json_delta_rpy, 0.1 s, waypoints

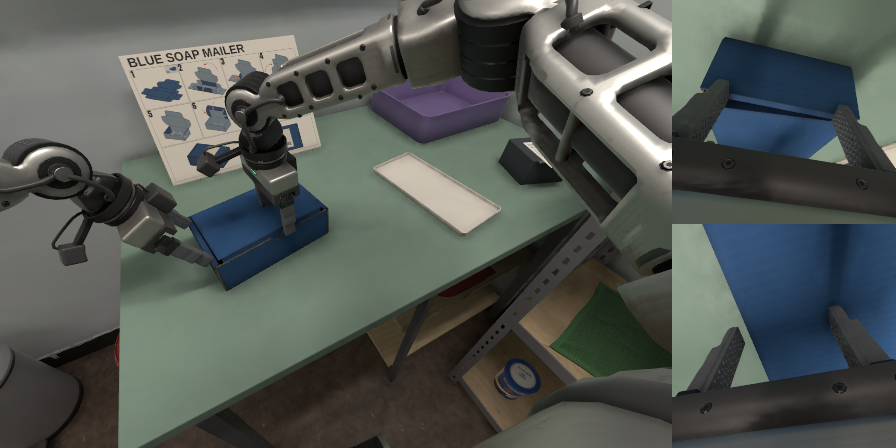R 510 -53 90, 3 1 -100, 95 30 4, 81. L 502 97 83, 14 -42 -90, 95 32 0, 99. Base. Head -20 46. Camera 114 -27 451, 66 -24 -71, -34 -94 0

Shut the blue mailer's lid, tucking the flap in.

{"right": {"position": {"x": -3.6, "y": -1.4, "z": -11.3}, "rotation": {"roll": -0.5, "pitch": 1.5, "yaw": -0.3}}, "left": {"position": {"x": -0.6, "y": 0.7, "z": -10.9}, "rotation": {"roll": 1.5, "pitch": 0.4, "yaw": -0.2}}, "base": {"forward": -0.1, "left": 0.0, "turn_left": 0.0}, "head": {"pan": 1.0, "tilt": -0.4}}
